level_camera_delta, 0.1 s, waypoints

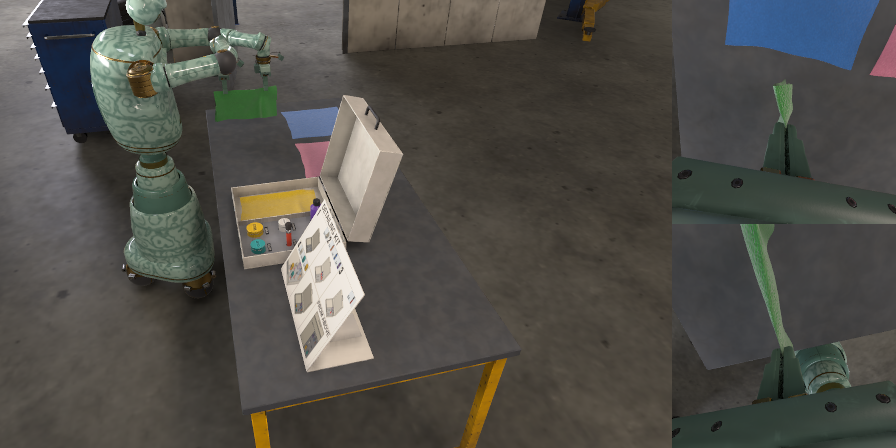R -502 954 2226, -1 100 0, 24 0 -97, 2. L -318 953 2272, 1 100 0, 23 -1 -97, 2. Base. Camera 1160, 1 61 79, 100 -1 0

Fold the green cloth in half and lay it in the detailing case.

R503485499500497500501 L502486503500498500501 B500500500
